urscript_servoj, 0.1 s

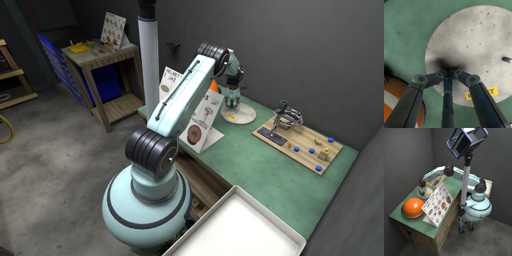R joints -64 58 66 -7 43 163, 288 627 34, 8 17 -98, -8 -98 -18, 1, tips 0 -9 146, 7 3 146, -7 4 146. Torso joints 310. Base. Camera 144 -386 738, -7 75 -66, 100 9 -1
servoj([-1.1240, 1.0103, 1.1447, -0.1150, 0.7586, 2.8521])
rq_move(253)
set_thumb([0.000, -0.009, 0.146])
set_index([0.007, 0.003, 0.146])
set_middle([-0.007, 0.004, 0.146])
set_torso([0.310])
set_base([0.000, 0.000, 0.0000])

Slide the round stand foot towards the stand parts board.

servoj([-1.1313, 0.9678, 1.2314, -0.1259, 0.7149, 2.7851])
rq_move(205)
set_thumb([0.000, 0.017, 0.129])
set_index([-0.023, -0.013, 0.119])
set_middle([0.021, -0.013, 0.121])
set_base([0.000, 0.000, -0.0004])
